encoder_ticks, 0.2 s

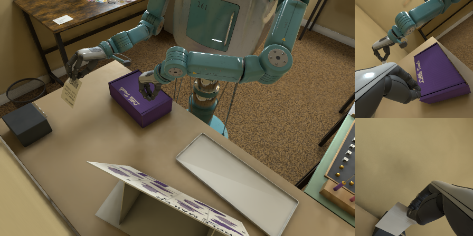R joints 9 13 -10 103 -41 -34 55, 583 -283 194, 73 -16 -67, 64 -20 74, 0, tips 14 41 123, 19 50 125, 5 53 125. L joints 68 16 -76 80 80 -61 -28, 470 -26 162, -1 5 -100, -9 99 5, 0, tips 15 -43 124, 21 -53 125, 4 -50 125. Torso joints 390. Base. Camera 976 357 790, -58 -30 -76, -54 84 8
2155,2190,1932,3218,1579,1660,2674,0,14,41,123,19,50,125,5,53,125,2825,2233,1183,2957,2962,1355,1724,0,15,-43,124,21,-53,125,4,-50,125,390,0,0,2048

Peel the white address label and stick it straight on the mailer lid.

2082,2182,1877,3316,1488,1582,2734,0,18,53,119,20,38,120,5,50,123,2826,2233,1183,2959,2961,1355,1725,0,16,-47,123,21,-51,125,4,-49,124,389,0,0,2048
